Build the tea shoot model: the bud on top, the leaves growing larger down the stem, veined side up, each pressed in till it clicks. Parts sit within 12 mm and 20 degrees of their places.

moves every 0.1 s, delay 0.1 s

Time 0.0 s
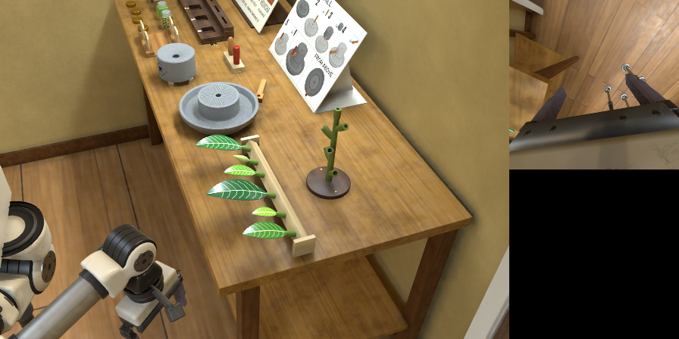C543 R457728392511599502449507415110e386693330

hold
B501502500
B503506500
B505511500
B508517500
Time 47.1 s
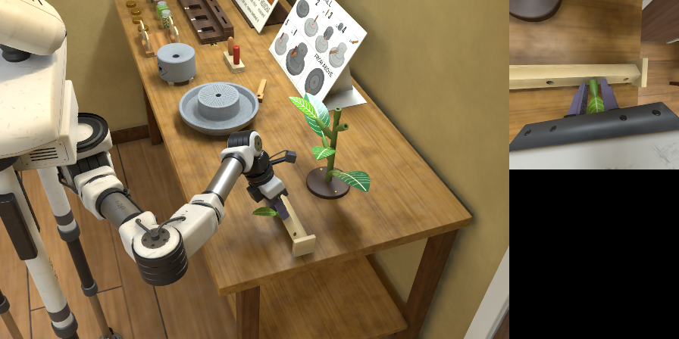C543 R518760492540591492549472418024e456704414

R500500500
R500500500500500500476
hold
hold
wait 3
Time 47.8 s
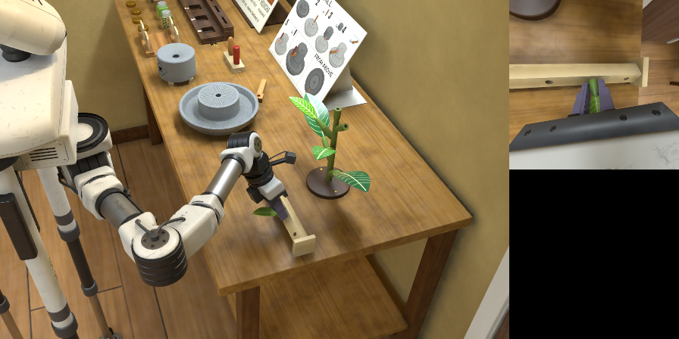C543 R517760492540591492549472418014e455704414

hold
hold
R495496498
R489491496e493499496
R488486497499497500500
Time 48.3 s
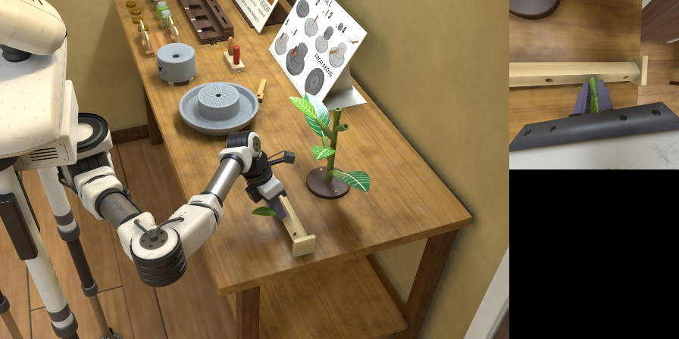C543 R515758491539592492549472418013e454703413

R491483499499493500500
R497478502499487500500
R501474505499483500500
R504472507499482500500
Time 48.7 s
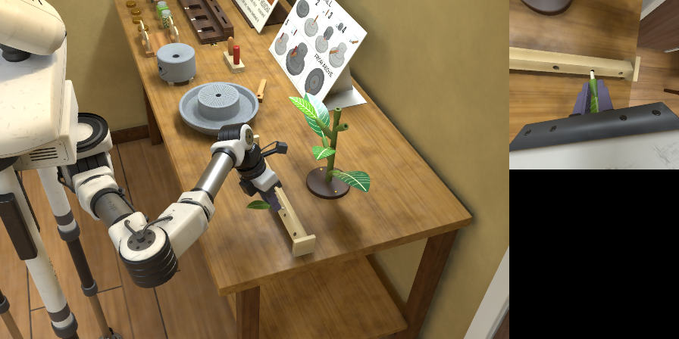C543 R513749492540591497562470428013e450700411

R504473508499482500500
R504473509498482500500
R504473510498481500500
R504473510499481501500
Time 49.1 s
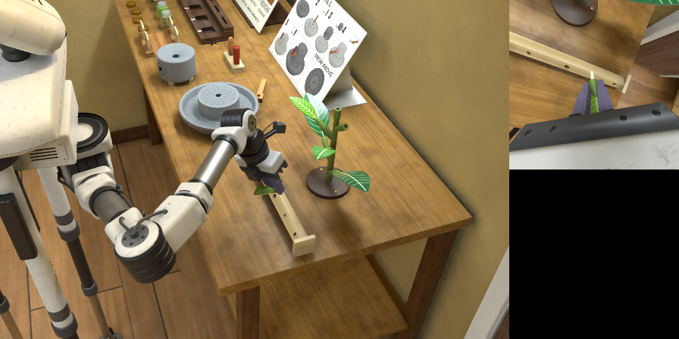C543 R514738495540592505578469445013e450698412

R505473510499482501500
R506473510499482500500
R508475511498482500500
R510476512498482500500
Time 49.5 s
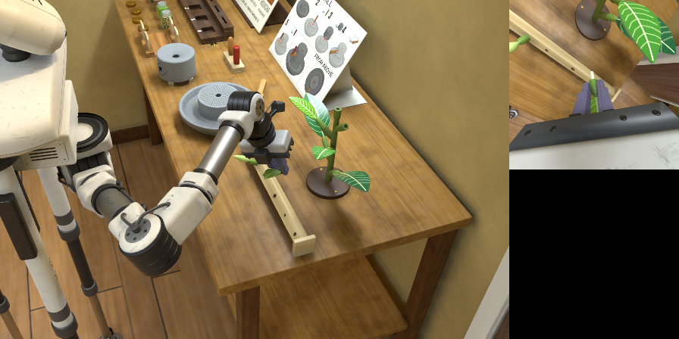C543 R517726500535592515591469472013e453695415

R512477512499481500500
R515479512499481500500
R518481512499482500500
R520484512498482500500
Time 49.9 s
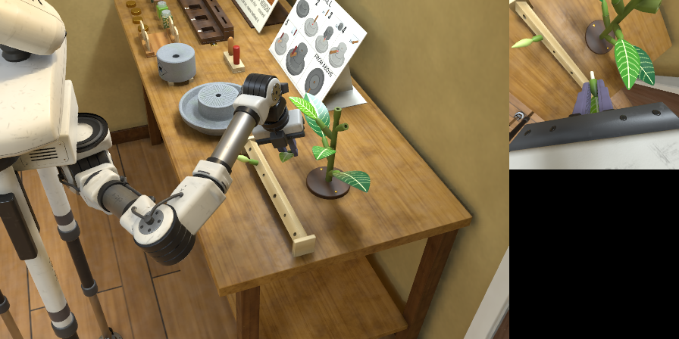C543 R522717505531593522595469496013e458694418

R521486512498482500500
R523488512498482500500
R524490511499482500500
R525491510499481500500
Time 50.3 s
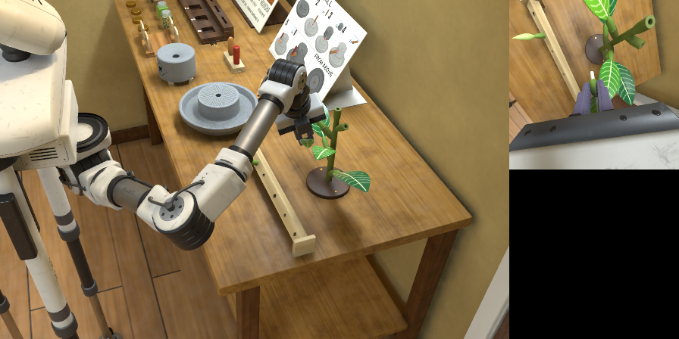C543 R533711511522594527592471526013e468693429

R525493510498481500500
R526494510498482500500
R526496510498482500500
R526497509498482500500
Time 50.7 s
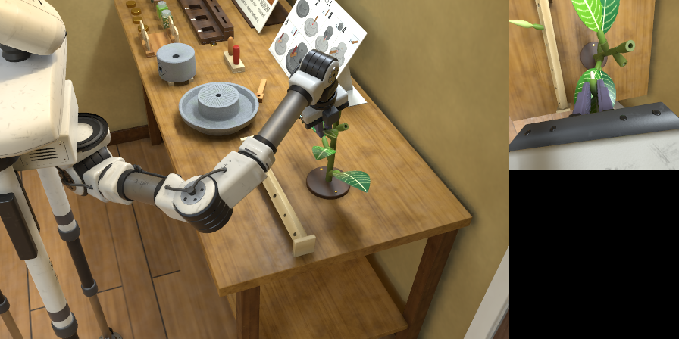C543 R542708514514594530583472548013e475693437

R526498509499482500500
R526499509499482500500
R527500510498482499500
R526502511498485499500
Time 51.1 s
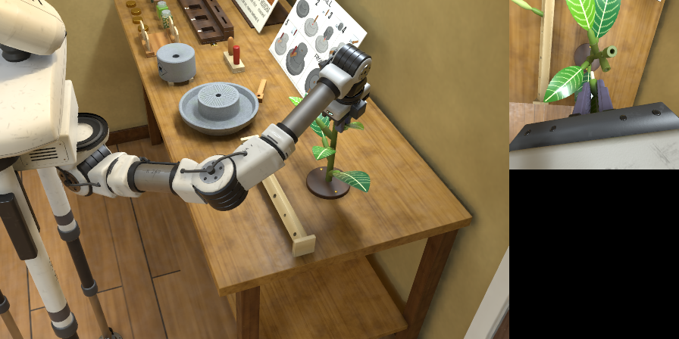C543 R555708519504595531565474572013e484691455

R523504511499490500500
R515504507499495500500
hold
R500500500500500499500
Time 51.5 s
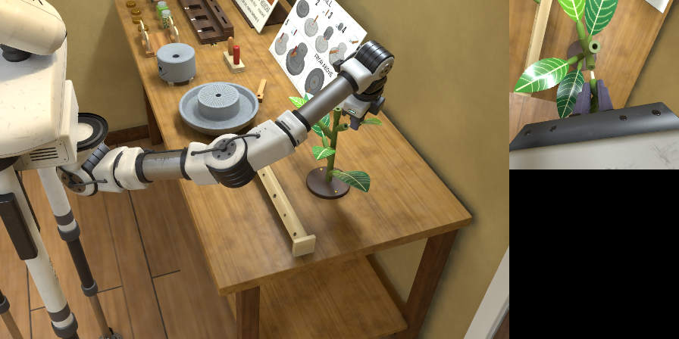C543 R561709522501595530557475578013e487690466

hold
hold
R498502502
R496504504500501500500
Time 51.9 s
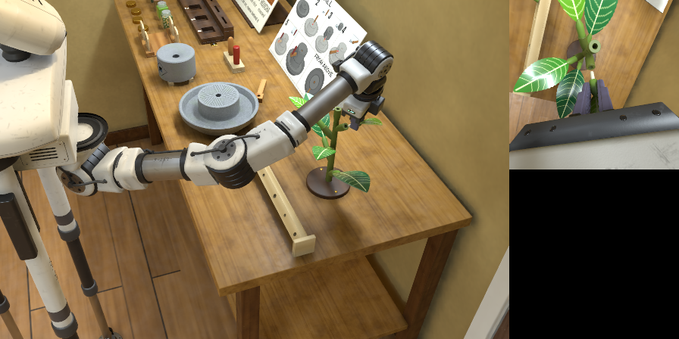C543 R561709522501595530557474578013e487690465

R496505505
R496505504
R496505504
R497505504
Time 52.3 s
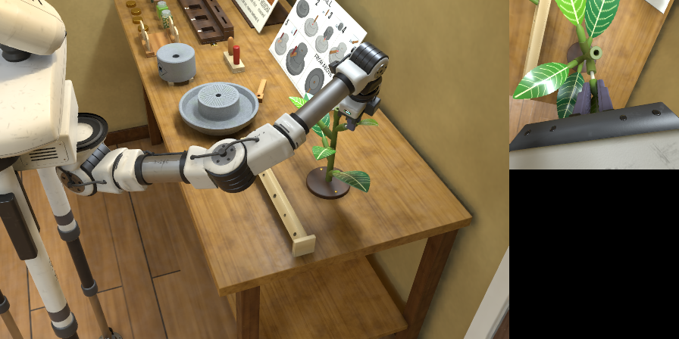C543 R559711524502595530558474577013e487692463

R498504503
hold
hold
hold
R497504504
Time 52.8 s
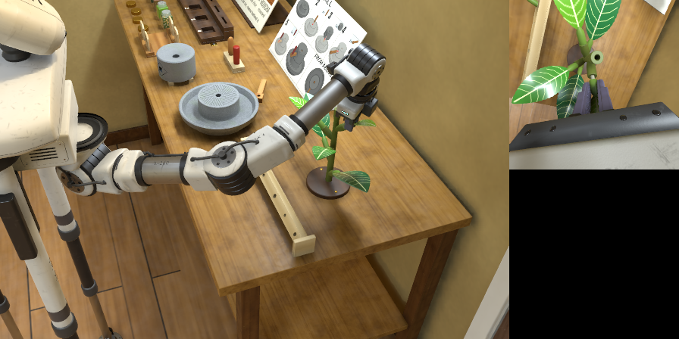C543 R558712525502595530558474577013e487693462

R494509507
R493510508
R493510509
R493511509
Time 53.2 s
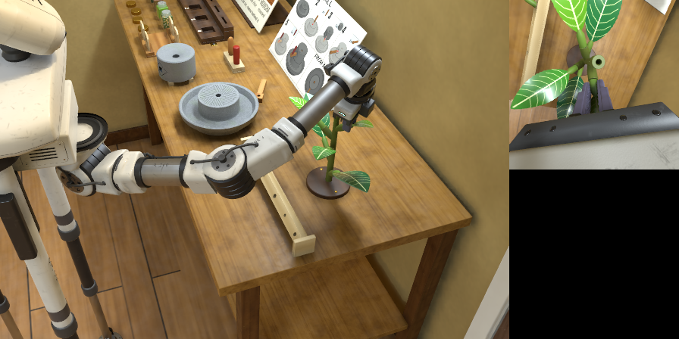C543 R557713526504595530559473577013e487694460

hold
R497506504
R501501500
R502499498
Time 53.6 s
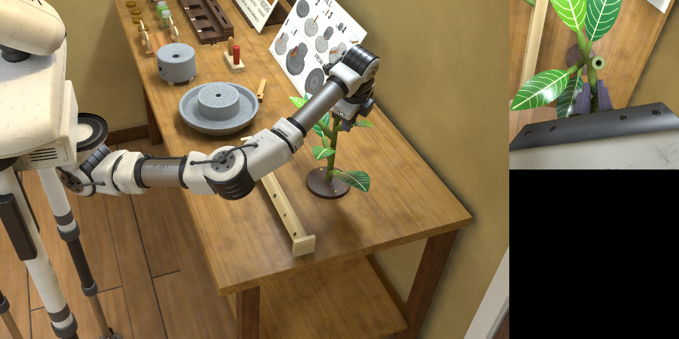C543 R557714526503595530558474577013e487693461

R502498498
R502497499
hold
hold
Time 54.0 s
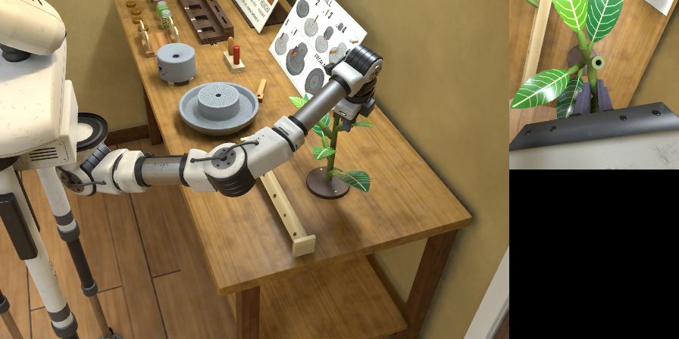C543 R557714526501595530558475578013e487693462

R502497499501501500511
hold
hold
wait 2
R501499499500500500500
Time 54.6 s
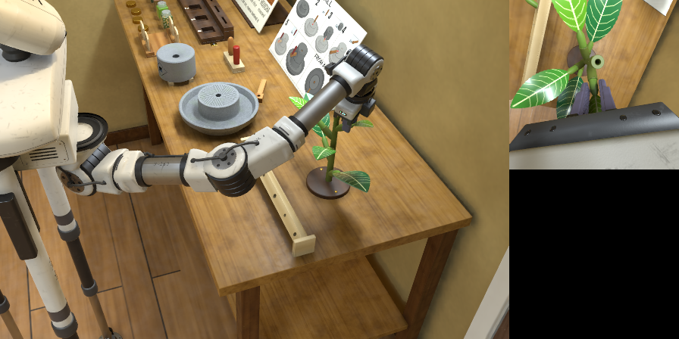C543 R558713526501595530558475577024e487693462

R498494500
R495484500
R488477500500503498500
R478476502501507495500
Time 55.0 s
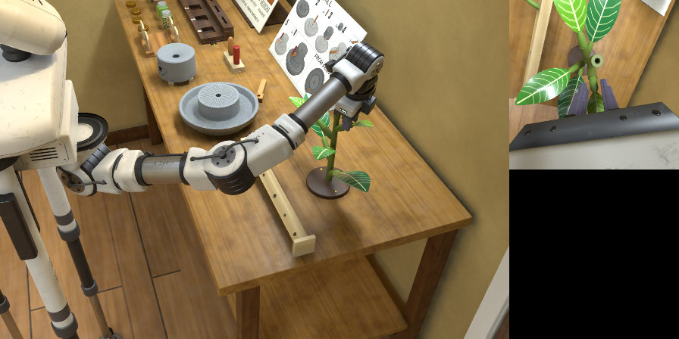C543 R557708526502595530559474577024e486690461

R467480505501511492500
R459486509501513490500
R455492512502515489500
R454497514502515489500e483495471
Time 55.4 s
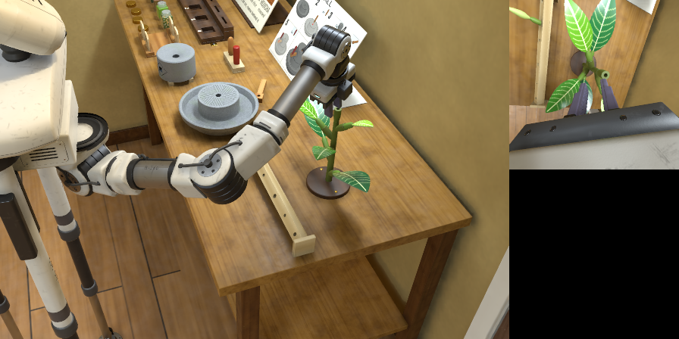C543 R542701528519594529567465566024e478687446

R455504516501515489500
R457512518501515489500
R460519518502515489500
R463524518502515489500
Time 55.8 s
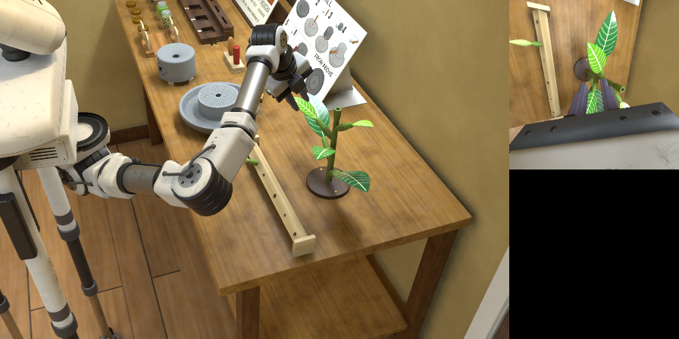C543 R523704535542588524573452549024e473683439

R466529518502515489500e504497509
R469533517501515490500e513504517
R472536515501515490500e515501524
R474538513501515489500
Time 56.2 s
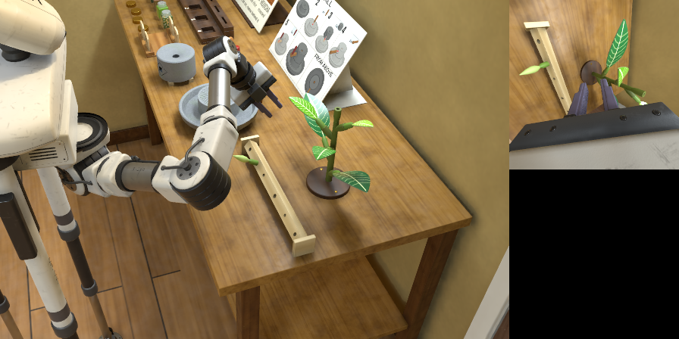C543 R511715542558580515573440534024e475682443

R476540512502515489500
R478542510502516489500
R480543508501516489500
R481544506501515489500
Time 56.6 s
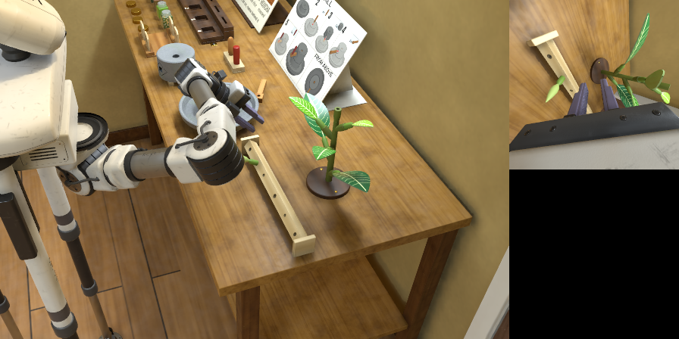C543 R500734548574567500566426514024e483679465

R485543502501513491500e513510556
R492541498501510494500
R498531496501507496500
R499515497
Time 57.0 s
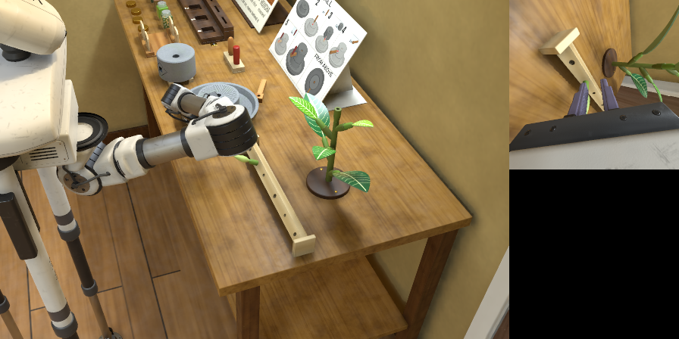C543 R495752548581557487557418502024e488685483

hold
hold
hold
R505506497499500500500
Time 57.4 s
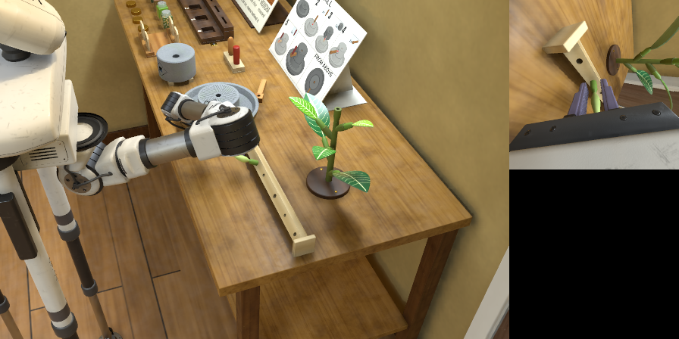C543 R495754548582556486557418501024e488685483

R509510494
R510510493499500501500
R509508493
R508506494
